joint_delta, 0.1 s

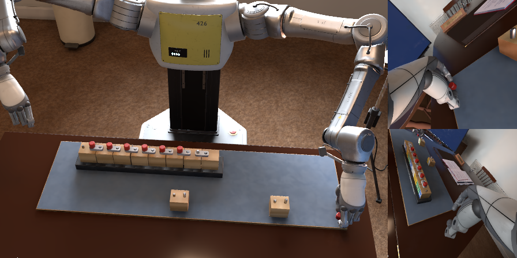R joints 113 103 -106 111 121 -53 -18, 559 -449 182, 0 0 -100, 76 65 0, 16, tips 16 28 123, 17 74 124, 6 47 80, -11 43 71. L joints 89 82 -112 98 64 -27 56, 710 476 12, 5 0 -100, -100 0 -5, 15, tips 16 -29 122, 18 -73 124, 7 -47 80, -11 -44 71. Torso joints 502. Base. Camera 1442 102 1116, -69 -5 -72, -7 100 1

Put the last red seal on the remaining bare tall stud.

R500499500499500500500501t500500500i500500499m500500500r500500500 L497499501499495500506498t500498501i500504500m500501499r500500499 B500500500
